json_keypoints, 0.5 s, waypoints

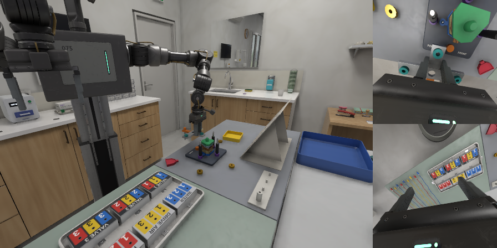R 459 -140 387, 0 0 -100, 0 100 0, 110. L 314 463 91, 0 0 -100, 29 -96 0, 29. Camera 1003 -117 465, -76 55 -33, 60 80 -3
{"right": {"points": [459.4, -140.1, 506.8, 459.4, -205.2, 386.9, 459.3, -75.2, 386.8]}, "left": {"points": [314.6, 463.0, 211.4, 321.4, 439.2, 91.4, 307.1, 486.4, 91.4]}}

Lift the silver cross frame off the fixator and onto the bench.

{"right": {"points": [459.5, -140.4, 506.8, 459.6, -205.5, 386.9, 459.4, -75.5, 386.8]}, "left": {"points": [288.2, 522.4, 171.1, 290.6, 512.4, 51.1, 284.7, 531.8, 51.1]}}
